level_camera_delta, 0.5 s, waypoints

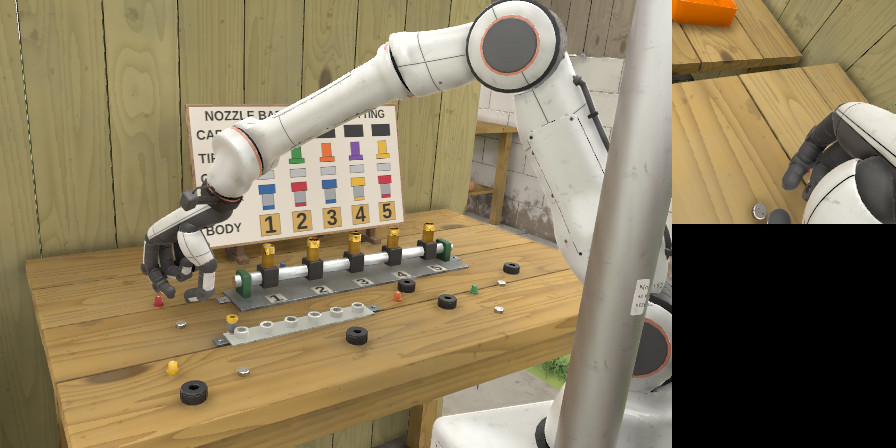R -240 419 907, 6 100 -3, -87 7 48, 11, tips 25 43 155, 25 89 156, 9 62 105, -14 57 94, -31 55 85. Base. Camera 467, 1 29 96, 100 -5 0

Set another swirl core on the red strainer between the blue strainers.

R498534494501500500499t500500500i500500501m500500499r500500499l500500500 B500500500
